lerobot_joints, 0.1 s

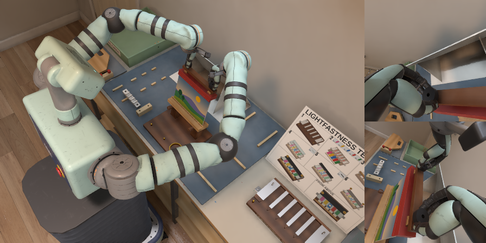R joints 85 41 -48 72 129 -101 20, 552 -75 320, -22 -1 -98, 45 89 -11, 21, tips 12 23 104, 18 57 105, 3 56 104. L joints 113 35 -87 74 129 -122 138, 551 73 322, -23 1 -97, -76 -63 17, 22, tips 13 -23 104, 17 -58 105, 3 -57 105. Torso joints 274. Base. Camera -46 -626 1192, 37 45 -81, 78 -62 1
{"right_j1.pos": 85.4, "right_j2.pos": 41.3, "right_j3.pos": -47.6, "right_j4.pos": 72.0, "right_j5.pos": 129.3, "right_j6.pos": -100.8, "right_j7.pos": 19.8, "right_grip.pos": 26, "right_thumb_x.pos": 11.8, "right_thumb_y.pos": 23.3, "right_thumb_z.pos": 103.9, "right_index_x.pos": 18.3, "right_index_y.pos": 57.0, "right_index_z.pos": 105.0, "right_middle_x.pos": 3.3, "right_middle_y.pos": 56.1, "right_middle_z.pos": 104.5, "left_j1.pos": 112.7, "left_j2.pos": 34.9, "left_j3.pos": -87.3, "left_j4.pos": 74.3, "left_j5.pos": 129.1, "left_j6.pos": -122.4, "left_j7.pos": 137.7, "left_grip.pos": 27, "left_thumb_x.pos": 13.4, "left_thumb_y.pos": -23.3, "left_thumb_z.pos": 104.0, "left_index_x.pos": 17.4, "left_index_y.pos": -58.2, "left_index_z.pos": 105.2, "left_middle_x.pos": 3.2, "left_middle_y.pos": -56.9, "left_middle_z.pos": 104.6, "t1.pos": 273.7, "forward.pos": 0.0, "left.pos": 0.0, "turn_left.pos": 0.0}

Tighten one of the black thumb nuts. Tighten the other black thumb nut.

{"right_j1.pos": 90.0, "right_j2.pos": 46.3, "right_j3.pos": -56.9, "right_j4.pos": 82.9, "right_j5.pos": 116.3, "right_j6.pos": -94.5, "right_j7.pos": 51.5, "right_grip.pos": 7, "right_thumb_x.pos": 14.8, "right_thumb_y.pos": 40.3, "right_thumb_z.pos": 98.9, "right_index_x.pos": 17.3, "right_index_y.pos": 45.0, "right_index_z.pos": 102.0, "right_middle_x.pos": 3.3, "right_middle_y.pos": 51.1, "right_middle_z.pos": 103.5, "left_j1.pos": 102.8, "left_j2.pos": 42.6, "left_j3.pos": -73.1, "left_j4.pos": 84.4, "left_j5.pos": 115.0, "left_j6.pos": -111.4, "left_j7.pos": 109.9, "left_grip.pos": 8, "left_thumb_x.pos": 14.4, "left_thumb_y.pos": -46.3, "left_thumb_z.pos": 96.0, "left_index_x.pos": 16.5, "left_index_y.pos": -39.5, "left_index_z.pos": 99.3, "left_middle_x.pos": 4.2, "left_middle_y.pos": -48.9, "left_middle_z.pos": 102.6, "t1.pos": 273.7, "forward.pos": 0.0, "left.pos": 0.1, "turn_left.pos": 0.0}
